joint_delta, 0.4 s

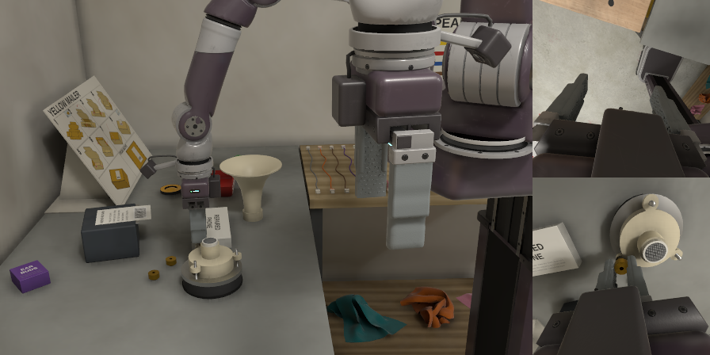R joints -12 49 30 79 0 21 -168, 470 -99 906, 1 0 -100, 0 100 0, 20. L joints 51 0 29 97 0 55 -51, 277 461 1195, -1 0 -100, 0 -100 0, 94. Torso joints 843. Base. Camera 416 905 1399, -7 -93 -36, -100 9 -3

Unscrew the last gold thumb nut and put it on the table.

R497477498514497511562494 B500500500
